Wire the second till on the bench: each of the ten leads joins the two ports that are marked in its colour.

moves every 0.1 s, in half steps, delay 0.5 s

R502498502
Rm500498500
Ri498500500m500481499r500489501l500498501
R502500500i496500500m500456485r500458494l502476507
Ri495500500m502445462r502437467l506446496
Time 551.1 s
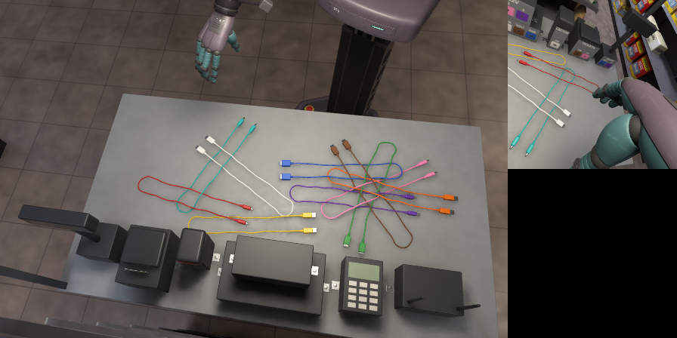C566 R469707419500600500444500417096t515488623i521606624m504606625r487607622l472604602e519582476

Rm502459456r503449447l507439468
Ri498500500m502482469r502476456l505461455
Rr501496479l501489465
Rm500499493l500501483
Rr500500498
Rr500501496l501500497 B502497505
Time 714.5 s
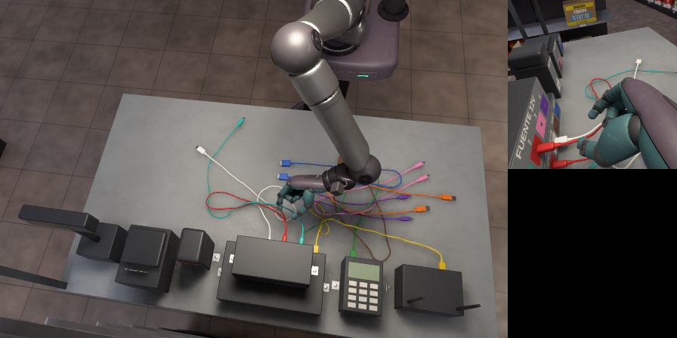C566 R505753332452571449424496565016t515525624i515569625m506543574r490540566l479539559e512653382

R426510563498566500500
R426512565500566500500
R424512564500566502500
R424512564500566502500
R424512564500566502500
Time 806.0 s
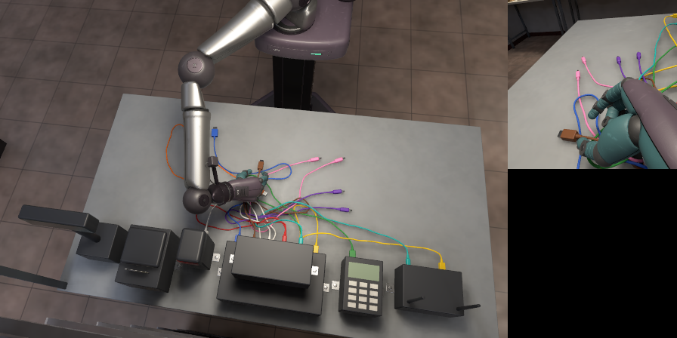C566 R486773367517571569598495481016t515525624i515569625m506543574r490540566l478540559e450709416

R504498501
hold
hold
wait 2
R506512519
R512524536500498500500
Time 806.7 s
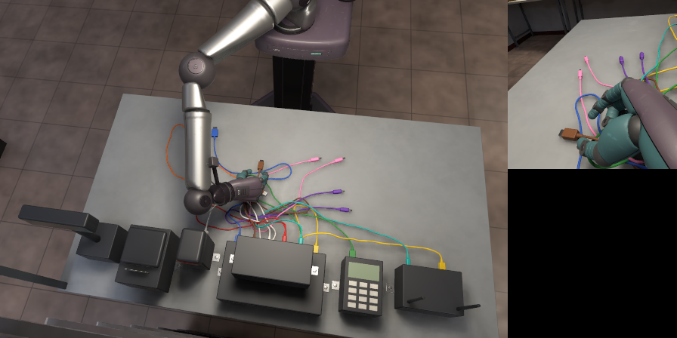C566 R486773367517571569598495481016t515525624i515569625m506543574r490540566l478540559e451709416

R515538548500496500500
R514546544
R511546532e494528520
R506540519
hold
R501512504
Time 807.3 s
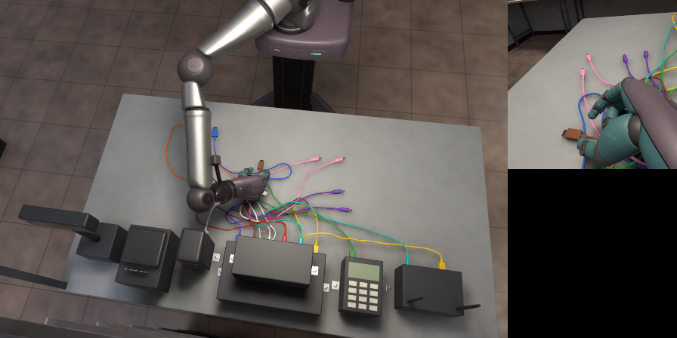C566 R488777371516571569598495482016t515525624i515569625m506543574r490540566l478540559e448710419

hold
R500504502l500499501
hold
Rt498500500
Rt498503500i500496500
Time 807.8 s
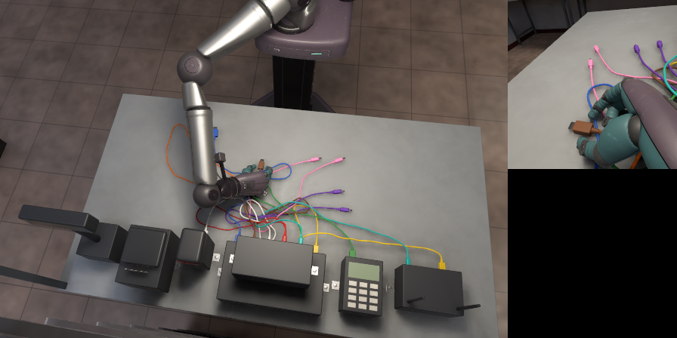C566 R489783375516571569598494483016t516525624i515569625m506543574r490540566l479540559e448714421

hold
Rt498504500i500496500
Rt498504500i500495500
Rt498504500
Rt498504500i500495500
Rt498504500i500495500
Rt498504500i501495500
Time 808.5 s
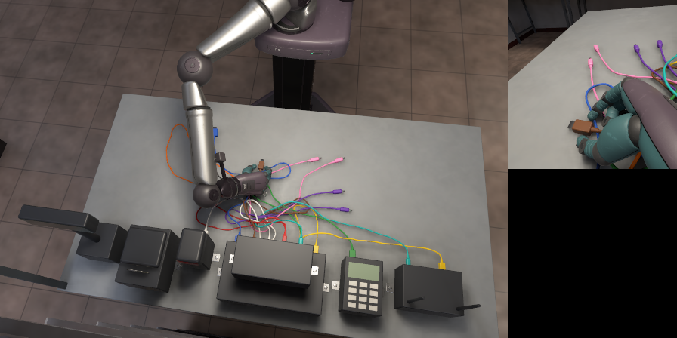C566 R489784375515571569598495483012t517527624i515566625m506543574r490540566l479539560e448714421

Rt498501500i500498500
Rt499510497i502490497m500500499r500500499l500501499
Rt500519494i503481493m500500497r500500497l501500497
Rt500525491i504476490l501500497
R500500502m500500497r500500497l501500497
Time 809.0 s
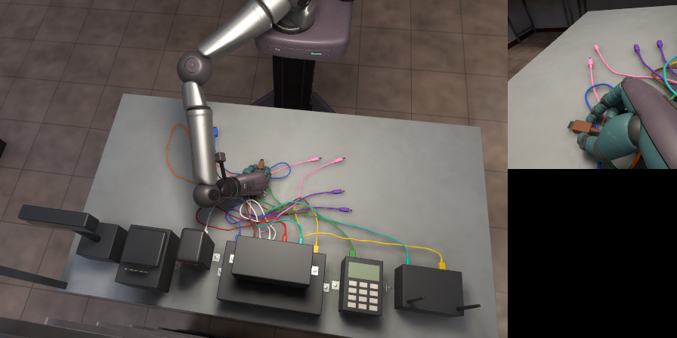C566 R489784375516571569598494483006t517531625i516560626m506544574r490540566l479539560e448714421

R500490502m500500497r500500497
R500476502m500500497l500500498
R500458500500500500500t501521492i501479491m500500497r500500497l500500498
R500446502t502514496i499485495m500500497l500500498
R500446502t503511497i498489496m500500497r500501497l500501498
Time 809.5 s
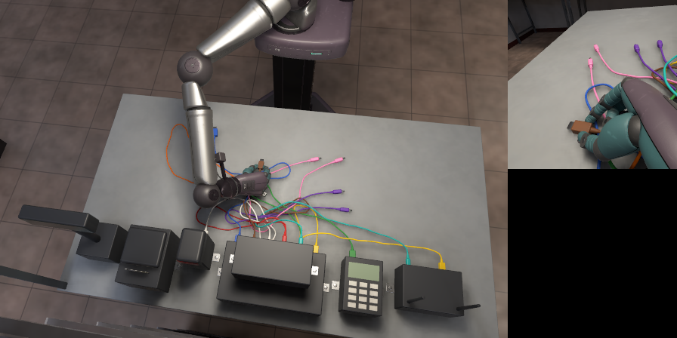C566 R489784375515571569598495484003t517532625i518558626m506544571r490540563l479539557e448714421

R500452502m500500497l500501498
R502468502m500500497r500501498l500501498
Rt502512497i501488496m500501498r500501498
hold
hold
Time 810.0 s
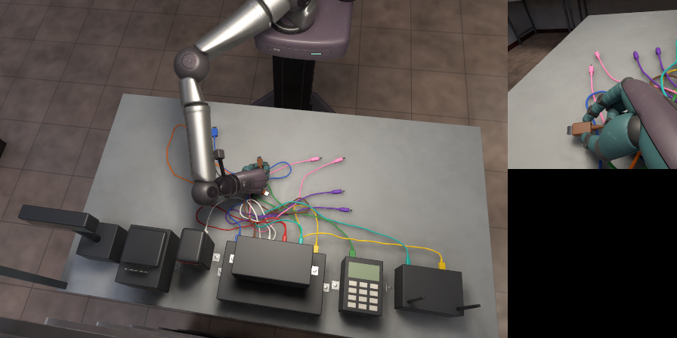C566 R489776375515571569598495484003t513533624i517559626m506544566r490540559l479540553e446709422

Rm500501499r500502499l500501499
hold
R496498501500506500500t501516495i502484494l500501500
R490496500500516500500t501518494i502483493
R480494500500530500500i503482493r499500500e475506544
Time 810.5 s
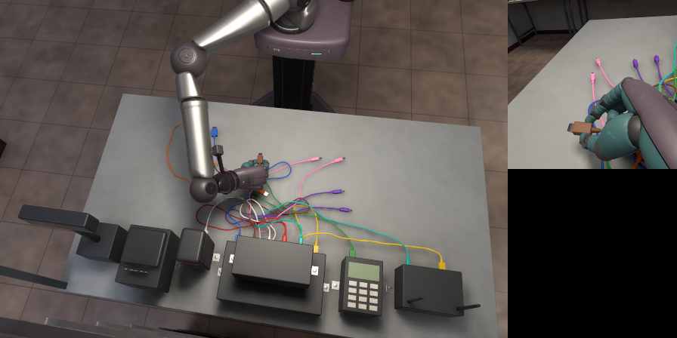C566 R489772375515571569598495484004t514532625i516559626m506545563r490541556l478541551e445706423

R469492499500544500500
R461492500500556500500
R457490499500562502500
R455490500500566502500
R455490502500568502500
R455490502500568500500e468494609
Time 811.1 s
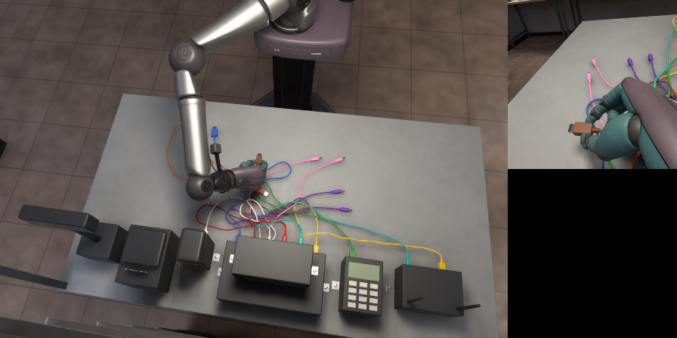C566 R487771375523571567596495473004t513532625i516558626m506546563r490543556l478542551e441707429

R455490502500568500500e475498610
R457490501500568500500e481496611
R458490503500568500500e486490607
R458490503502566500500t505521493i503480492e493488600
R458492503502566500500t505518494i503483493e497482601
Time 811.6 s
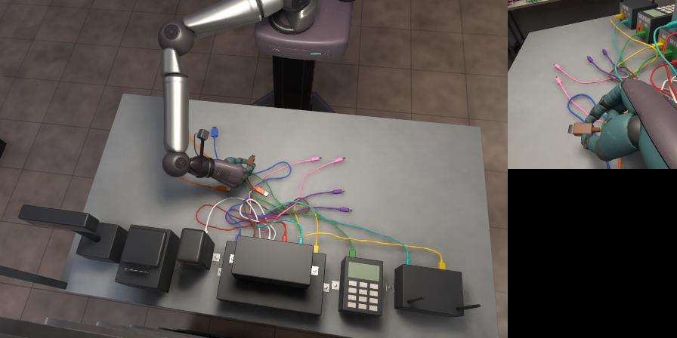C566 R479770374550571550573496432004t512532624i516558626m506546563r490543556l478542551e433705449

R460492503500566502500e501484592
R462492504500568502500
R462488504500568500500i501483494
R462490504500568500500
R462492502500568500500
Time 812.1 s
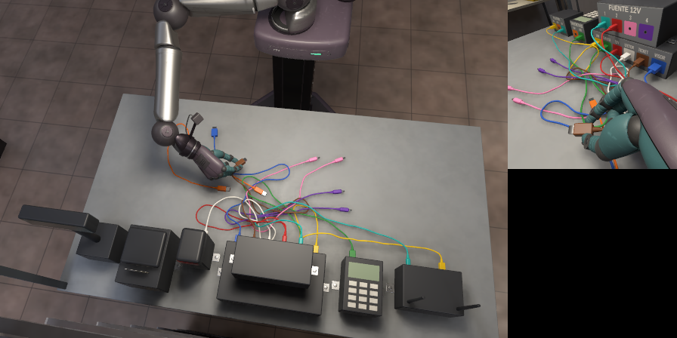C566 R470768372568570521532497405004t511533624i516558626m506546563r490543556l478542551e429703471

R464492502502568500500
R466492501502568500500
R466492501502568500500
R466492501500566502500
R465490499500566502500
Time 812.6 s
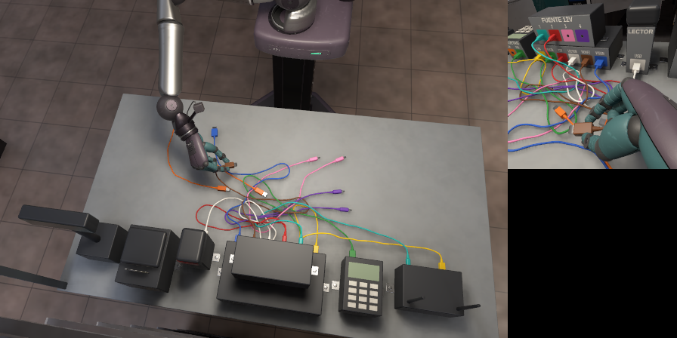C566 R461766371570570486483497402004t512533624i516559626m506545562r490543556l478542551e431696488

R465490499500568500500
R465490499500568500500t503516495
R465492499500568500500t503518494i504480492
R467492499500568502500
R467492499502568500500t503522492i504476490
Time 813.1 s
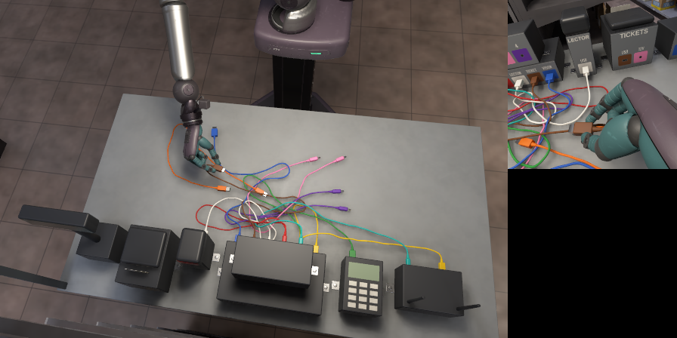C566 R453765370555571455438499422004t513533624i516559626m506545562r490543556l478542551e432680488

R467490497502568500500t503525490i502474488
R469492497502566500500t505528488i504471486e502498426
R472492496502562502500t505531486i506468483
R477494497500554502500t506534484i506465481
R481494498500542502500
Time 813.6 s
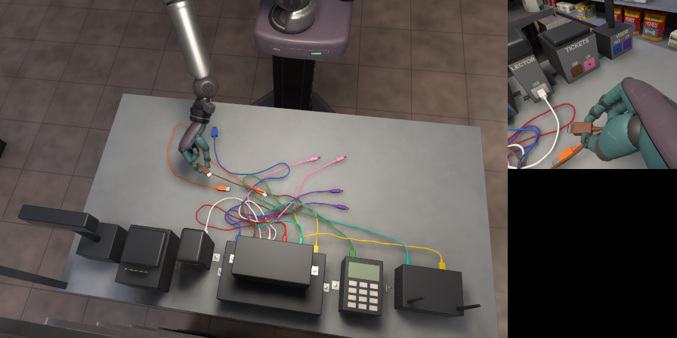C566 R444763369527570434408499461004t513533624i518559626m506545562r490543556l478542551e433668473

R488496501500530500500t506528489i505471486
Rt505520493i503479491m500500499r500501499l500500499
R498496500t505516495i502483493
hold
Rm500500501
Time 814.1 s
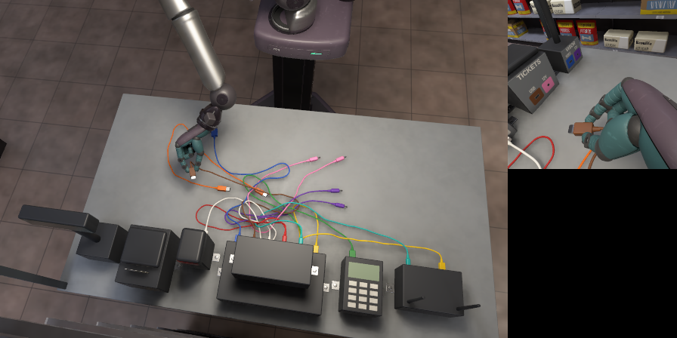C566 R437762367496571429400500506003t511534624i517558626m506545562r490543556l478542551e434669459

hold
hold
R493504485500502500500
R483510467498506498500
R472516445497508497500t501518494i503483494r500500501l501500501e499530466
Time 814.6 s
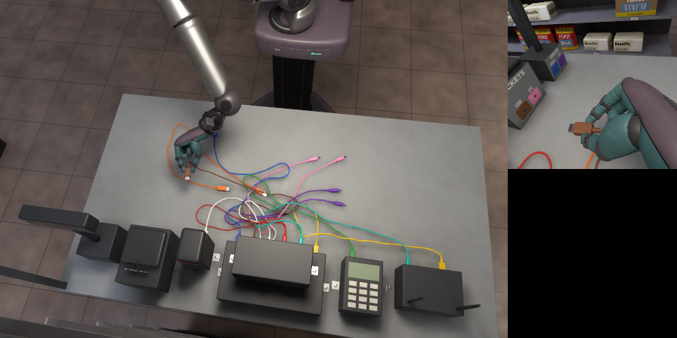C566 R435761367489571430401500516004t513532624i516558626m506545562r490544555l478542550e434669457

R462520430497512495500e499538457
R456524418497512495500e501546449
R451528408495514495500
R455536407495512495500t503521493i504479492
R462542412497510497500t503524491i504476490
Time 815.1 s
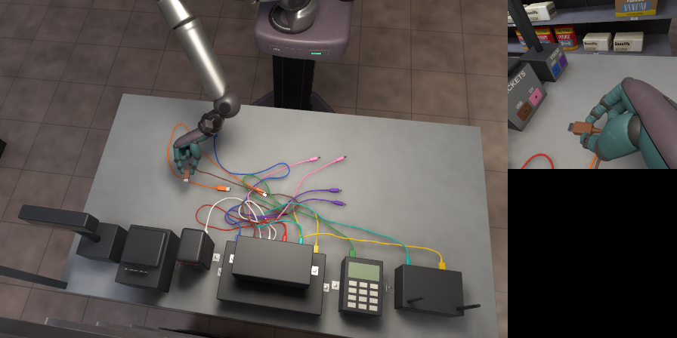C566 R433763364488570430402501517004t513532624i516558626m506545563r490544555l478542550e434672454

R474544426498506498500t503527489i503473487
R483542440t505531487i501471485
R490532455t508533485i503469483
R494522464t510532486i503470484
R498512480t510524491i502478490m500500499r500500499l500500499
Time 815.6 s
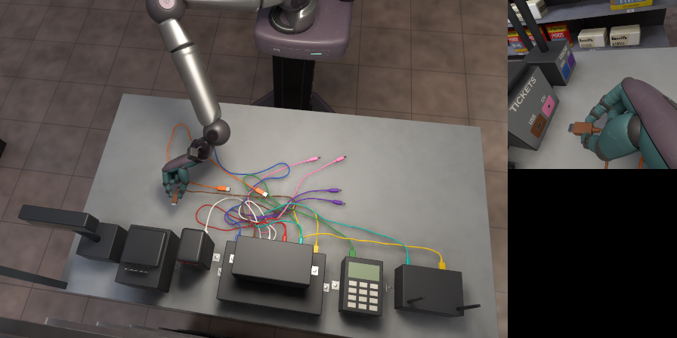C566 R424769345485569429404506526004t512533624i519558626m506545563r490544556l478542551e436682441

R500504490t510517495i501485494
hold
hold
Rt505517494m500500501
hold
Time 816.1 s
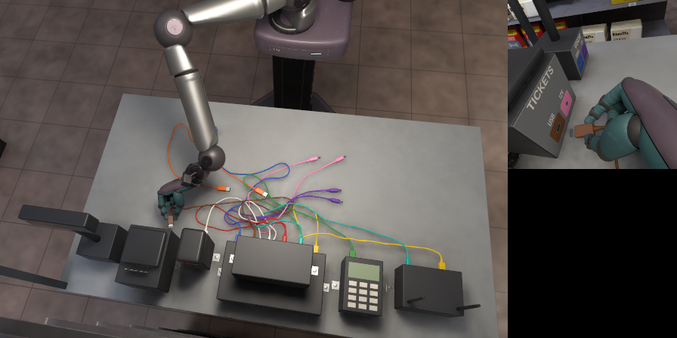C566 R420777333484569429404506528002t508534624i517557626m506546563r490544556l478542551e439690432

hold
R500498500500498502500
R499498496501496504500t501517494i503482493l501500501
R498498492499494506500
R500498490499494506500
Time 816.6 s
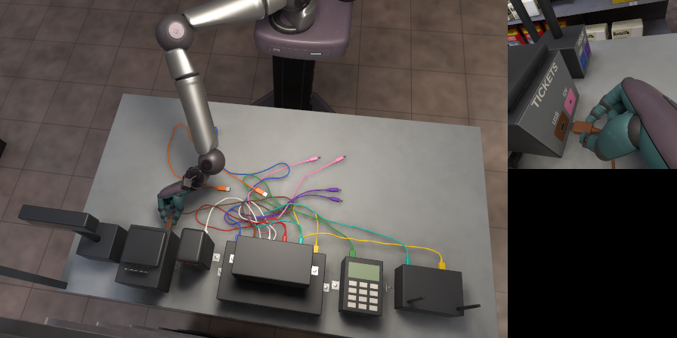C566 R420777332484569429404506528004t515533624i516559626m506545562r490543555l478542550e439690431

R500498492
R501498494
R499498494e500506500
R499498494e500508500
R500498492500500498500t500518494i503483494
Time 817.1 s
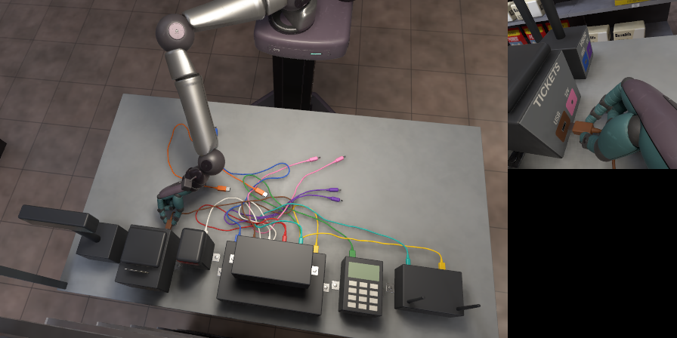C566 R420777331484568429403504526004t514532624i516559626m506545563r490543555l478542551e439690431

R501498494499500496500
R502496491t501519494i503481493
R504498489499498496500t503522492i504477490
R503500487499498494500t504525490i505474488
R505500487t505528489i505470486
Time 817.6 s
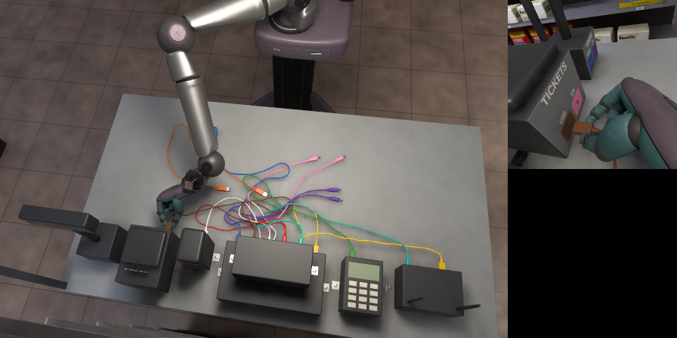C566 R420777329484568429403503524004t514532624i516559626m506545563r490543555l478542551e440691430

R506500489499500494500t508530487i503468484
R507500486t510533485i506465481
hold
R508498488498498498500i506465481
Rt512532485
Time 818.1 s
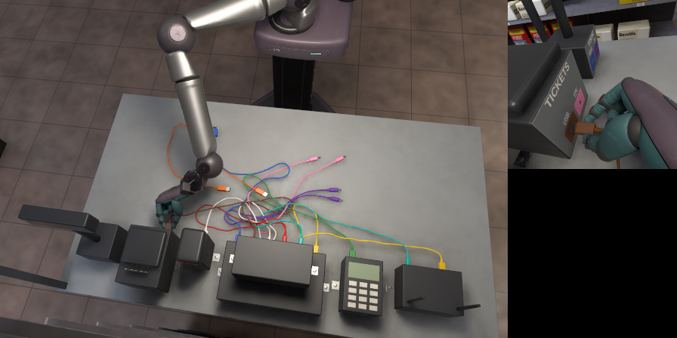C566 R419777328486568428403506524003t509534623i518559626m506546563r490543555l478542551e440691430

hold
hold
hold
R507498492t513532485
R505498497
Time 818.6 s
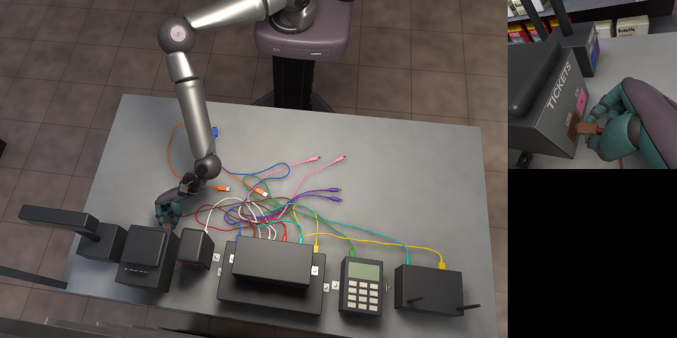C566 R419777327487568428404508525002t507535623i516559626m506546563r490543555l478542551e440691430

R506496499
R506496499
Rt514532485
R507498492
R508498488
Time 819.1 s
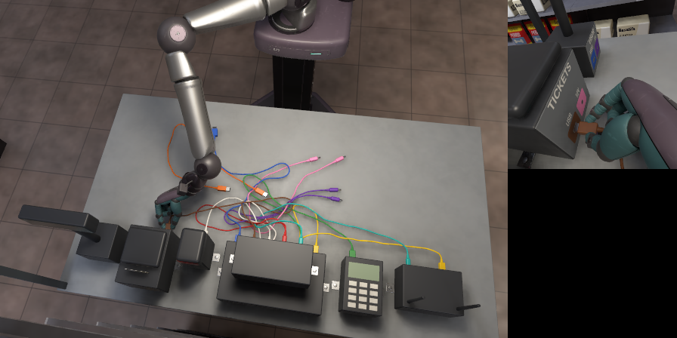C566 R419777327487568428404508525002t508535623i516559626m506546563r490543555l478542551e440691430

R507498486
R509500484
R509500484500498498500
R509500486
R509500486
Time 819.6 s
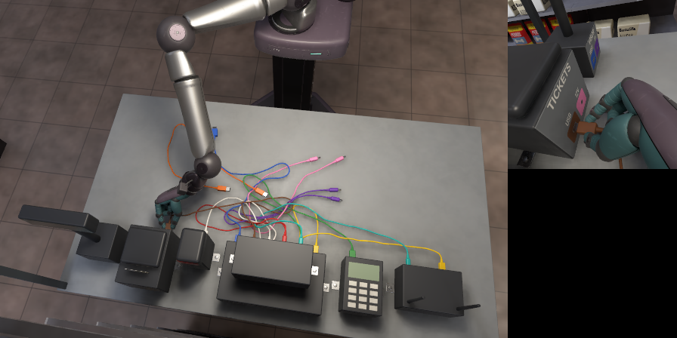C566 R419777328487568428403508525002t509535623i516559626m506546563r490543555l478542551e440691430

R511500483
R510500481
R509500477
R509500476t505533484
hold
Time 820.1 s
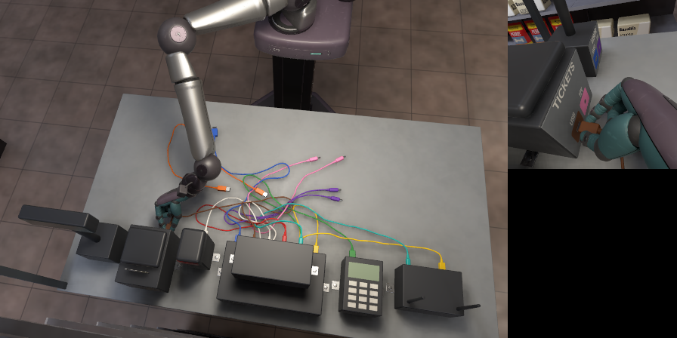C566 R419777326488568428404509525003t515534624i516559626m506546563r490543555l478542551e440691429

hold
R508504482
hold
hold
R506506480
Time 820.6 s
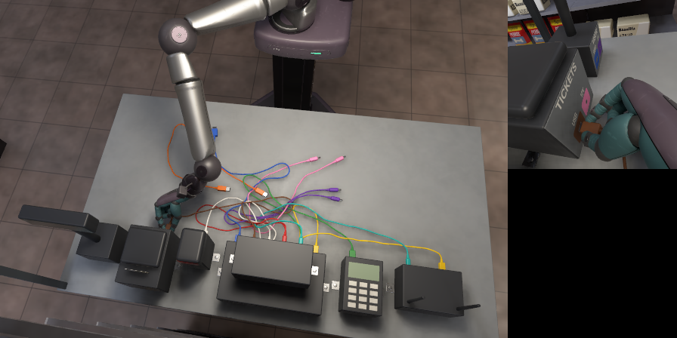C566 R419776325487569428404509525002t512535623i515560626m506546563r490543555l478542551e441691428

hold
R506506478
R506506480
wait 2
R506502489
R505500493
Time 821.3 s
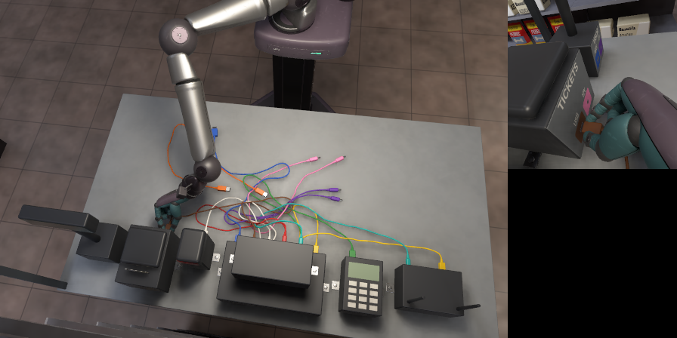C566 R419776325487569428404509525002t510536623i515561626m506546563r490543555l478542551e441692428

R504500499
R502498502
R502498502
hold
hold
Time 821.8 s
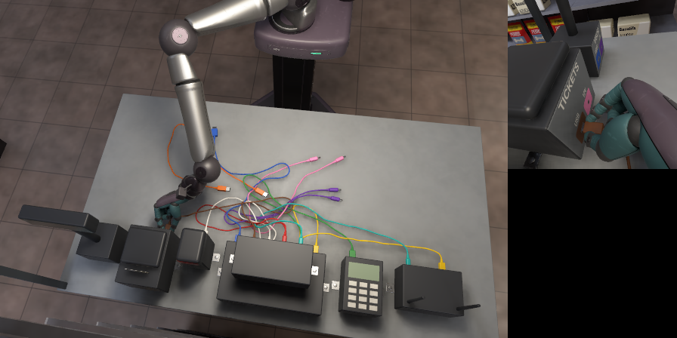C566 R419777325488568428404509525002t509536623i516560626m506546563r490543555l478542551e441691428

Rt506525490i505472487
Rt502509498i501490497
Rt500499500i500501500
Rt500497500i500503500
Rt500496500i500505500
Rt503490500i500510499m500498504r500498504l500498504
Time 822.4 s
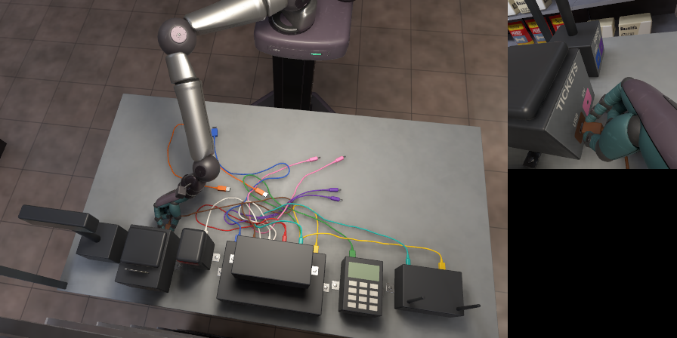C566 R419777325488568428403509524002t511535623i516560626m506546563r490543555l478542551e440691429

Rt504491500i499508499m500499504l500499503
Rt504495500i500504499m500500505r500498507l501498506
R501498504t502499501m500500506r500499504l500500503
R501500512500500502500i500499500m500500506r500500504l500500503
R500500520503498503500m500499504r500500502l500500502
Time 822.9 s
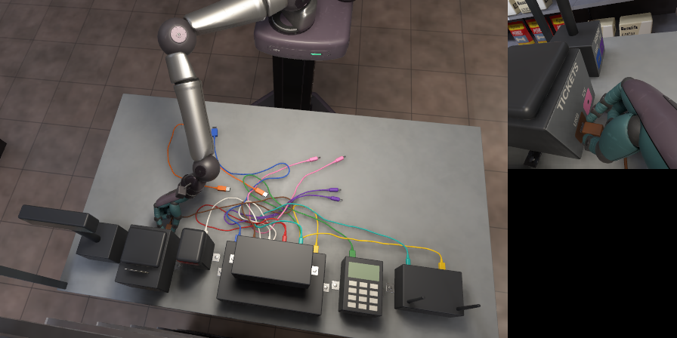C566 R419776325489568428403509524009t510531624i516564626m506545563r490543556l478542551e440691429

R502502526504498507500t501500500m500500503r500500502
R504504528506496509500i500499500r500500502e494498511
R506506527506496511500l501500501
R506506527506496509500m500500501r500499501
R506504519504496507500
